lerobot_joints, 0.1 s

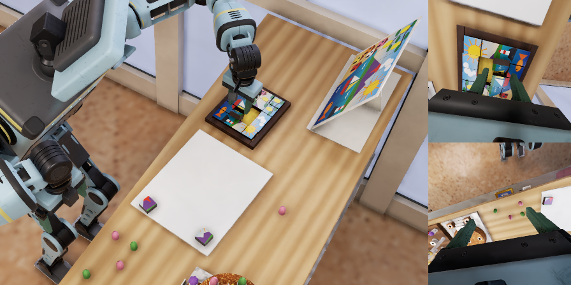R joints 152 58 -91 127 -59 101 -109, 357 -244 224, 0 0 -100, 0 100 0, 110. L joints 137 71 -108 111 -84 87 -53, 458 389 65, 0 0 -100, -100 2 0, 47. Torso joints 380. Base. Camera 1023 -700 1579, -29 50 -81, 82 57 5
{"right_j1.pos": 152.1, "right_j2.pos": 58.2, "right_j3.pos": -91.2, "right_j4.pos": 127.0, "right_j5.pos": -59.5, "right_j6.pos": 100.6, "right_j7.pos": -108.5, "right_grip.pos": 100, "left_j1.pos": 137.1, "left_j2.pos": 71.1, "left_j3.pos": -107.8, "left_j4.pos": 110.7, "left_j5.pos": -84.4, "left_j6.pos": 87.4, "left_j7.pos": -52.8, "left_grip.pos": 43, "t1.pos": 380.2, "forward.pos": 0.0, "left.pos": 0.0, "turn_left.pos": 0.0}

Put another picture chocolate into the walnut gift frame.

{"right_j1.pos": 152.1, "right_j2.pos": 58.2, "right_j3.pos": -91.2, "right_j4.pos": 127.0, "right_j5.pos": -59.5, "right_j6.pos": 100.6, "right_j7.pos": -108.5, "right_grip.pos": 100, "left_j1.pos": 137.5, "left_j2.pos": 71.1, "left_j3.pos": -107.4, "left_j4.pos": 110.6, "left_j5.pos": -84.0, "left_j6.pos": 88.1, "left_j7.pos": -52.9, "left_grip.pos": 43, "t1.pos": 380.2, "forward.pos": 0.0, "left.pos": 0.1, "turn_left.pos": 0.0}
